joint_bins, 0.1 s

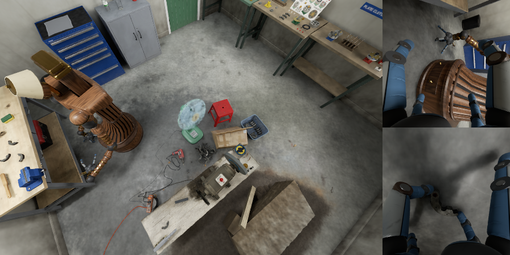R joints -63 -25 47 69 22 -54 -49, 346 -386 19, 0 0 -100, 58 81 0, 90, tips 0 -55 179, 142 0 161, 0 55 179, -146 0 158. L joints 51 12 -44 82 67 -115 108, 497 141 389, -33 -82 -47, 34 -57 75, 195, tips 0 110 179, 110 0 179, 0 -110 179, -110 0 179. Torso joints 17. Base. Camera -50 1335 2150, -30 -22 -93, -57 82 -1

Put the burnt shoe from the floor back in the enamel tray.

128 128 128 128 128 128 128 95 128 134 125 125 128 130 128 120 124 130 128 130 128 128 128 128 128 128 128 255 128 128 128 128 128 128 128 128 128 128 128 128 128 128 128 128
